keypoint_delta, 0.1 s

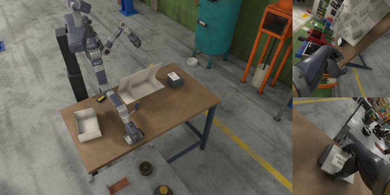R -142 1364 996, 0 100 1, 59 1 -80, 96, tips 15 -11 123, 21 100 125, 4 100 125, -12 100 121, -28 97 106. L -142 1148 1933, 34 94 6, -54 14 83, 34, tips 15 -22 125, 21 -71 126, 4 -71 125, -13 -72 122, -27 -74 109. Base. Camera 2186, -3 69 72, 100 4 0

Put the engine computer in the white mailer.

R499499500511500487493498511t501546502i499479502m500488501r501492501l500500500 L500500500498501503503499496t500500500i500500500m500500500r500500500l500500500 B500500500
